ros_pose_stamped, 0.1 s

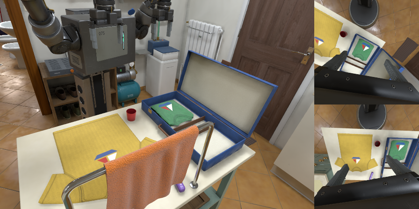R 343 -178 422, 0 0 -100, 0 100 0, 110. L 363 134 418, 0 0 -100, 0 100 0, 110. Base. Camera 968 -625 624, -52 66 -54, 76 65 7
right_pose: {position: {x: 0.3432, y: -0.1776, z: 0.4218}, orientation: {x: 0.001, y: 1.000, z: 0.001, w: 0.001}}
right_gripper: {position: 0.1100}
left_pose: {position: {x: 0.3632, y: 0.1339, z: 0.4185}, orientation: {x: 0.001, y: -1.000, z: 0.000, w: 0.000}}
left_gripper: {position: 0.1100}
base: {forward: 0.0000, left: 0.0000, turn_left: 0.000}

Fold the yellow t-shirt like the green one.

right_pose: {position: {x: 0.3435, y: -0.1780, z: 0.4216}, orientation: {x: 0.001, y: 1.000, z: 0.001, w: 0.001}}
left_pose: {position: {x: 0.3634, y: 0.1335, z: 0.4184}, orientation: {x: 0.001, y: -1.000, z: 0.000, w: 0.000}}
base: {forward: 0.0133, left: -0.0008, turn_left: -0.131}
